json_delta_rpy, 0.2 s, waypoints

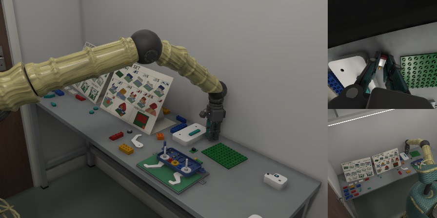R 826 -715 25, -1 0 -100, -75 -66 1, 19. Base. Camera -466 -1082 781, 81 40 -43, 45 -89 3

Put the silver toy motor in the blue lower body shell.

{"arm": {"position": {"x": -6.0, "y": 1.4, "z": 27.7}, "rotation": {"roll": 0.0, "pitch": -0.1, "yaw": 0.7}, "grip": 0.09}}
